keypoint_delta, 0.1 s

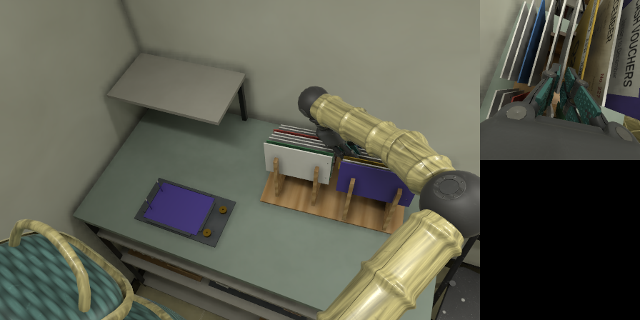R 232 972 703, 49 85 -18, -34 0 -94, 12. Base. Camera 1213, -9 80 59, 99 11 0

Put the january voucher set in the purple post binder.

R500500499497501489505501511
